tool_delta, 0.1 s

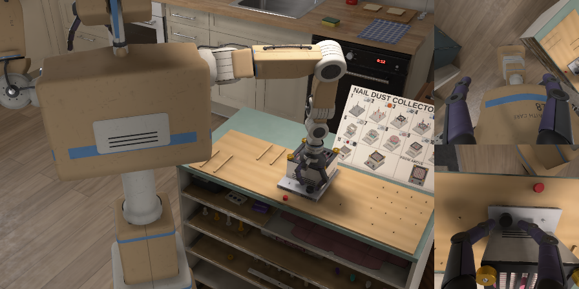R 305 1087 1338, 0 100 -1, -83 0 55, 39, tips 0 -28 146, 0 27 146. L -392 590 1430, 0 100 0, 98 0 22, 126, tips 0 75 146, 0 -74 147. Base. Camera 1148, -1 56 83, 100 2 0

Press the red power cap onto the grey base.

R508507484t500500500i500499500 L499500500 B500500500
